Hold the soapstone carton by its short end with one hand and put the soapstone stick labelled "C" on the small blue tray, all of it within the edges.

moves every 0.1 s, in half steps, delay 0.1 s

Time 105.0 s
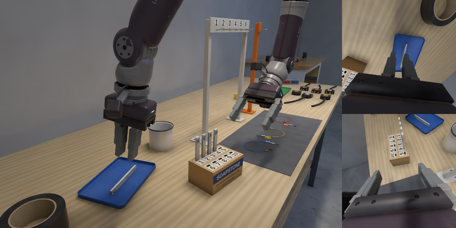C519 R550564413444564448432500573094e596460434 L471565369483598506408482534020e524458346

hold
hold
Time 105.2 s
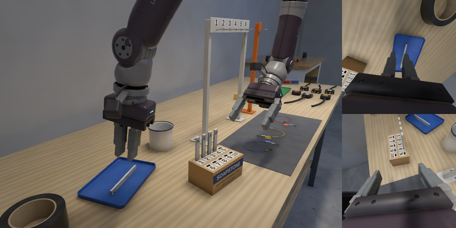C519 R550564413444564448432500573094e596460434 L471565369483598506408482534020e524457346

hold
hold
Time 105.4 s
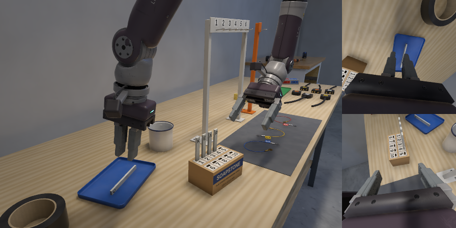C519 R550564413444564448432500573094e596460434 L471565369483598506408482534020e524457346

hold
hold
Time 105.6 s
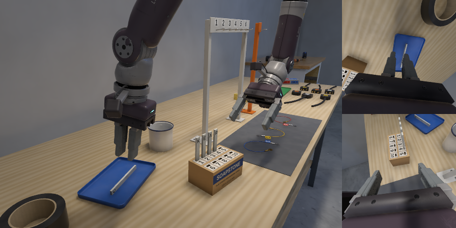C519 R550564413444564448432500573094e596460434 L471565369484598506408482534020e524458346

hold
hold
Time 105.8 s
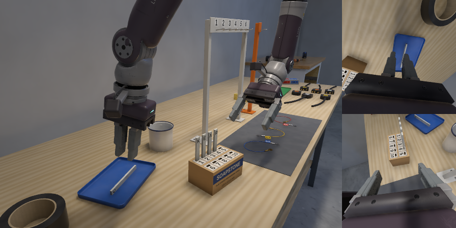C519 R550564413444564448432500573094e596460434 L471565369484598506408482534020e524458346

hold
hold
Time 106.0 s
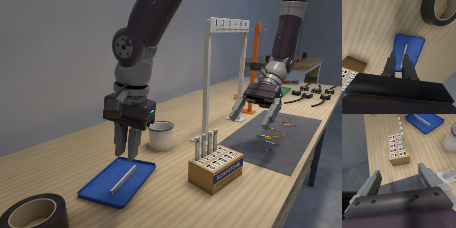C519 R550564413444564448432500573094e596460434 L471565369484598506408482534020e524458346

hold
hold
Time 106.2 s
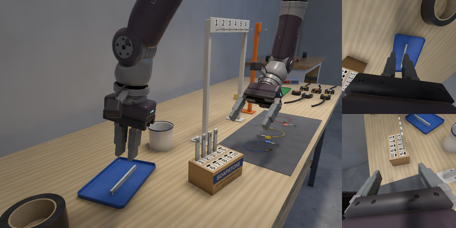C519 R550564413444564448432500573094e596460434 L471565369484598506408482534020e524457346

done
